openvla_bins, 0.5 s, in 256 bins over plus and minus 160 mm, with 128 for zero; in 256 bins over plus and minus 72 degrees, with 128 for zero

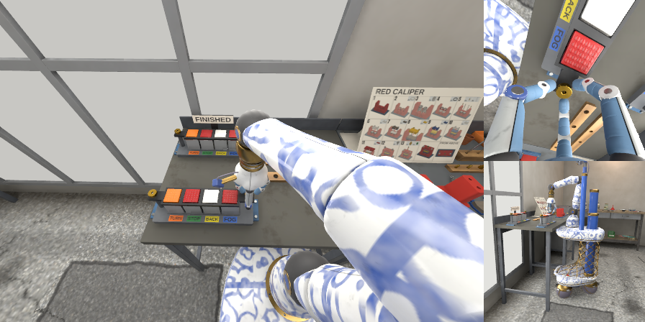R 23 101 523, 0 65 76, 11 -76 64, 32, tips 0 -24 146, 21 11 147, -21 12 147. Base. Head 0 50. Camera 1440, 0 -64 -77

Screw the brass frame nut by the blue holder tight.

127 128 128 129 62 50 59 128 128 128 128 128 128 128 128 128 128 128 128 128 128
